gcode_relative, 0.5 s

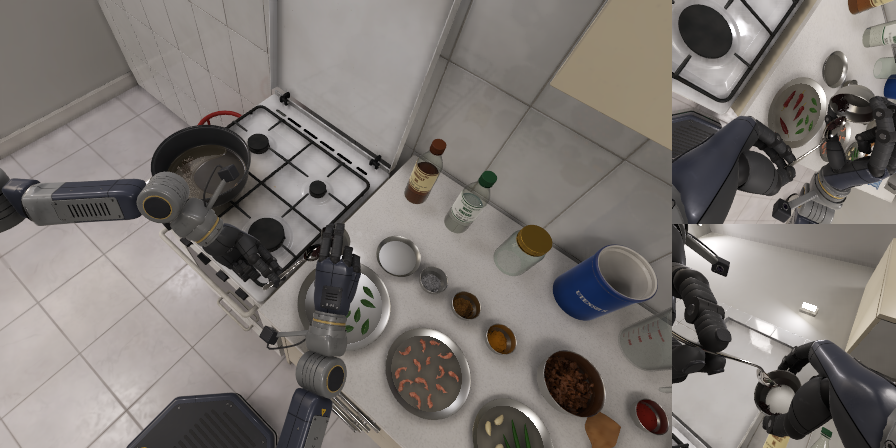R 592 -1 186, 82 49 -30, 23 19 95, 56, tips 15 8 125, 24 79 125, 6 78 125, -10 42 56, -22 41 51. L 469 38 164, -6 -99 -14, -43 -11 90, 0, tips 15 -39 124, 23 -53 125, 6 -51 126, -10 -43 56, -22 -42 51. Camera 322 -173 815, 42 27 -87, 65 -76 8

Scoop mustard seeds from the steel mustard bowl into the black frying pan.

T1 G91 G1 X0.0 Y0.0 Z0.0 A0.0 B0.0 C0.0 S41.3
T2 G91 G1 X-16.1 Y4.3 Z4.9 A0.2 B0.4 C-0.3 S0.0
